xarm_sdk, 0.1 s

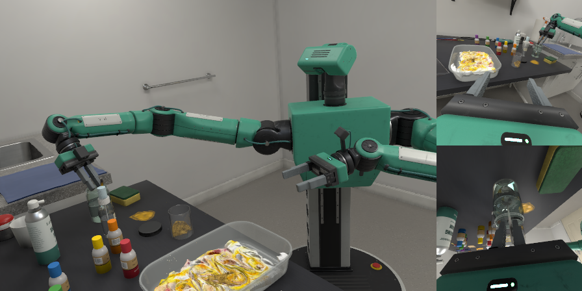R 427 -767 114, 25 54 -80, -91 42 0, 15. L 476 -188 121, 32 -93 -16, -95 -33 0, 80. Camera 1289 -248 480, -94 -15 -29, -12 99 -10
right.set_servo_cartesian([426.9, -767.1, 114.3, -179.9, 36.8, -115.0])
right.set_gripper_position(113)
left.set_servo_cartesian([476.0, -188.3, 120.8, -178.5, -80.5, -72.4])
left.set_gripper_position(619)

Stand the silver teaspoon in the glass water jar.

right.set_servo_cartesian([426.2, -768.6, 123.9, -179.8, 36.7, -115.0])
left.set_servo_cartesian([476.0, -188.3, 120.9, -178.7, -80.5, -72.4])
